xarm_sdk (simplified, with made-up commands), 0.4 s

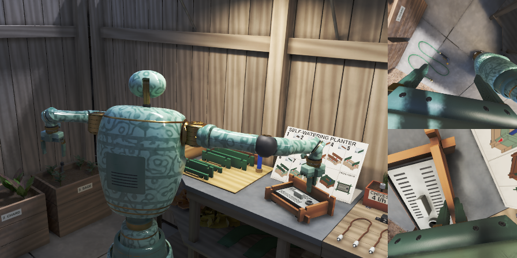R 231 -761 75, -1 -1 -100, 69 -72 0, 12. L 174 575 100, 0 0 -100, 0 -100 0, 110. Base. Camera -1385 -632 813, 92 25 -29, 27 -96 3
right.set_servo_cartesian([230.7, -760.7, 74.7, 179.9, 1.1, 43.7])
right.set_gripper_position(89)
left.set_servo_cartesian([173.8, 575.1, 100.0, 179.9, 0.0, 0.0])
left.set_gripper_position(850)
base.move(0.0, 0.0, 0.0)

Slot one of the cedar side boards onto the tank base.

right.set_servo_cartesian([230.1, -760.4, 75.2, 180.1, 1.1, 43.7])
right.set_gripper_position(166)
left.set_servo_cartesian([174.5, 574.1, 100.5, 180.0, 0.0, 0.0])
